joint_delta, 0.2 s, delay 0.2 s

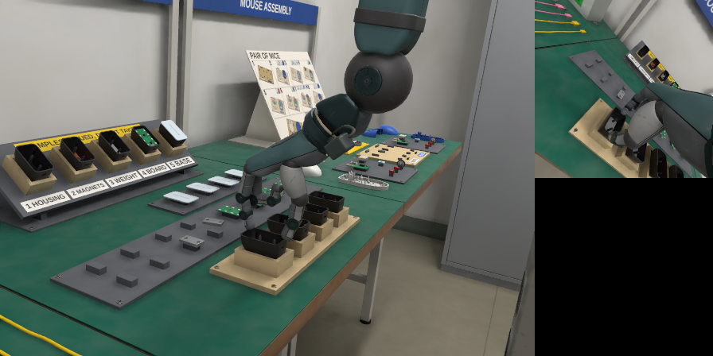R joints 91 45 131 -34 -4, 61 -447 67, -4 -2 -100, 3 -100 2, 25, tips 15 19 124, 15 75 126, 6 44 68. Torso joints 730. Base. Camera 617 -168 310, -85 -44 -28, -48 87 8

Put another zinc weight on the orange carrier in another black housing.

R498481482536502501t500500500i501499500m500500505 B500500500
